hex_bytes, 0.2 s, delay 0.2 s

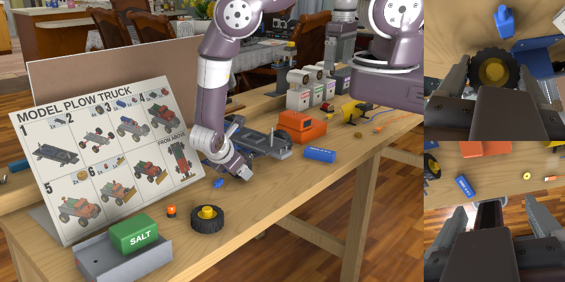R 378 261 1164, 0 100 0, 72 0 69, 94. L 60 486 934, 34 66 67, -65 -34 67, 75. Base. Camera 1329, -1 40 91, 100 2 0

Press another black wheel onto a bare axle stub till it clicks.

80080080080080080000078481984B8177F28114F2800800800
